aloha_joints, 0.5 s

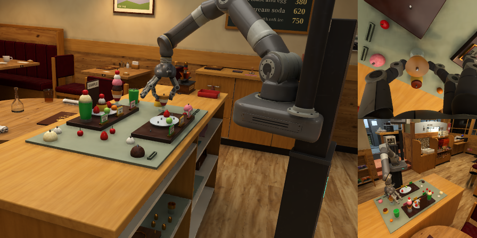R joints 31 48 20 80 -36 65 -68, 676 -201 96, 0 0 -100, 72 69 0, 47, tips 0 -37 176, 30 114 165, 0 33 178, -30 111 168. Torso joints 785. Base. Camera -181 1108 444, 48 -83 -29, -85 -52 7
[0.543, 0.829, 0.353, 1.399, -0.622, 1.130, -1.188, 0.31, 0.000, -0.037, 0.176, 0.030, 0.114, 0.165, 0.000, 0.033, 0.178, -0.030, 0.111, 0.168, 0.785, 0.000, 0.000, 0.000]

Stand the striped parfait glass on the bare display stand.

[0.568, 0.640, 0.384, 1.622, -0.576, 1.089, -1.143, 0.21, 0.000, -0.025, 0.173, 0.030, 0.101, 0.174, 0.000, 0.016, 0.173, -0.030, 0.105, 0.172, 0.785, 0.000, 0.000, 0.000]
